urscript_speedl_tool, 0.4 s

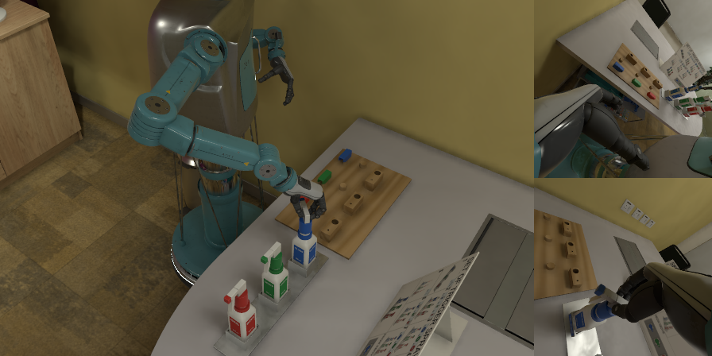R 95 1049 968, -1 100 0, 100 1 3, 9, tips 14 34 124, 22 57 125, 5 60 125. L 17 1097 1598, -46 22 -86, -77 -58 27, 96, tips 15 12 123, 21 -106 124, 4 -106 125. Base. Camera 1281, -1 69 72, 100 1 0

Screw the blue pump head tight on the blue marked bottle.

speedl(in_tool([-0.002, 0.002, 0.001, 0.01, 0.01, 1.27]), a=5) # right
rq_move(255) # right
set_thumb([0.000, 0.000, 0.000]) # right
set_index([0.000, 0.000, 0.000]) # right
set_middle([0.000, 0.000, 0.000]) # right
speedl(in_tool([0.000, 0.000, 0.000, 0.00, 0.00, 0.00]), a=5) # left
rq_move(0) # left
set_thumb([0.000, 0.000, 0.000]) # left
set_index([0.000, 0.000, 0.000]) # left
set_middle([0.000, 0.000, 0.000]) # left
set_base([0.000, 0.000, 0.000])
